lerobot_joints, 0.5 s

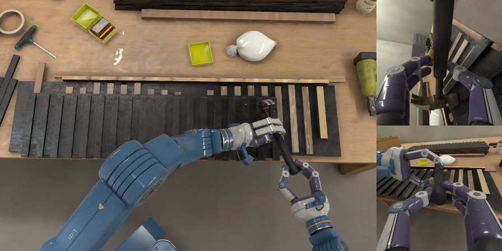R joints 128 -7 92 111 -60 -51, 680 15 127, 46 84 -29, 87 -50 -5, 13, tips 0 -17 144, 12 13 146, -12 13 146. L joints 129 2 100 137 -50 -149, 729 114 106, 81 -51 -29, -36 -3 -93, 28, tips 0 23 146, 12 -22 147, -12 -22 147. Torso joints 608. Camera 362 89 1136, 19 20 -96, 72 -70 0
{"right_j1.pos": 128.1, "right_j2.pos": -7.4, "right_j3.pos": 91.6, "right_j4.pos": 111.1, "right_j5.pos": -59.7, "right_j6.pos": -50.7, "right_grip.pos": 10, "right_thumb_x.pos": 0.0, "right_thumb_y.pos": -16.8, "right_thumb_z.pos": 144.2, "right_index_x.pos": 11.5, "right_index_y.pos": 13.3, "right_index_z.pos": 146.4, "right_middle_x.pos": -11.5, "right_middle_y.pos": 12.8, "right_middle_z.pos": 146.3, "left_j1.pos": 128.6, "left_j2.pos": 1.5, "left_j3.pos": 99.8, "left_j4.pos": 137.4, "left_j5.pos": -50.4, "left_j6.pos": -149.2, "left_grip.pos": 22, "left_thumb_x.pos": 0.0, "left_thumb_y.pos": 23.2, "left_thumb_z.pos": 145.7, "left_index_x.pos": 11.5, "left_index_y.pos": -22.0, "left_index_z.pos": 146.6, "left_middle_x.pos": -11.5, "left_middle_y.pos": -22.2, "left_middle_z.pos": 146.7, "t1.pos": 608.5}

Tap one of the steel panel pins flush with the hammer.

{"right_j1.pos": 128.1, "right_j2.pos": -7.5, "right_j3.pos": 91.6, "right_j4.pos": 111.2, "right_j5.pos": -59.7, "right_j6.pos": -50.7, "right_grip.pos": 0, "right_thumb_x.pos": 0.0, "right_thumb_y.pos": 5.2, "right_thumb_z.pos": 133.4, "right_index_x.pos": 11.5, "right_index_y.pos": -6.1, "right_index_z.pos": 137.8, "right_middle_x.pos": -11.5, "right_middle_y.pos": -6.0, "right_middle_z.pos": 137.9, "left_j1.pos": 129.7, "left_j2.pos": 0.5, "left_j3.pos": 102.1, "left_j4.pos": 141.6, "left_j5.pos": -50.8, "left_j6.pos": -151.7, "left_grip.pos": 22, "left_thumb_x.pos": 0.0, "left_thumb_y.pos": 23.2, "left_thumb_z.pos": 145.9, "left_index_x.pos": 11.5, "left_index_y.pos": -22.9, "left_index_z.pos": 147.1, "left_middle_x.pos": -11.5, "left_middle_y.pos": -22.1, "left_middle_z.pos": 146.9, "t1.pos": 608.5}
